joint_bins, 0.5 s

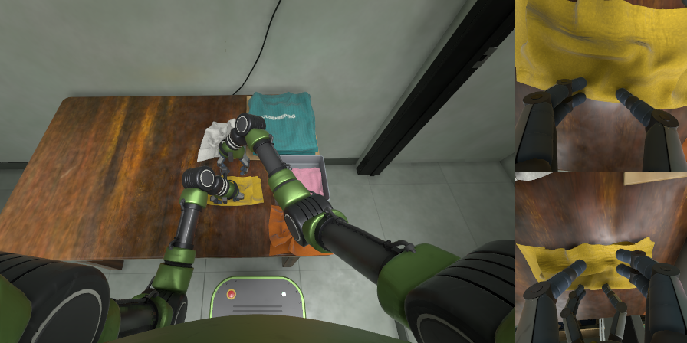R joints -25 30 63 38 -82 117, 560 89 65, -14 -2 -99, 0 -100 2, 40, tips 0 -29 146, 12 28 146, -12 28 147. L joints -8 -6 105 35 -86 97, 455 115 26, 15 6 -99, 0 -100 -6, 39, tips 0 29 145, 12 -28 147, -12 -28 147. Torso joints 621. Base. Head 0 60. Camera 100 1 859, 50 0 -87, 0 -100 0

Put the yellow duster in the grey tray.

127 130 124 128 129 128 80 128 128 128 128 128 128 128 128 128 128 128 125 128 131 126 80 128 128 128 128 128 128 128 128 128 128 128 128 128 128 128
